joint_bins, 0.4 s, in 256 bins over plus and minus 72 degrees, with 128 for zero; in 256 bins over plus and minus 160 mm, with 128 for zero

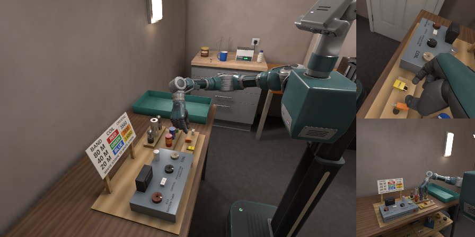R joints 65 34 -62 83 106 -83 -34, 507 -30 124, -35 3 -94, 10 100 0, 13, tips 15 27 124, 15 66 125, 7 43 74, -9 40 65, -21 39 59. Torso joints 671. Base. Camera 397 721 668, 17 -83 -54, -98 -20 0

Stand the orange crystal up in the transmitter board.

126 125 127 119 129 121 111 34 128 128 128 128 128 128 128 128 128 128 128 128 128 128 128 128 128 128 128
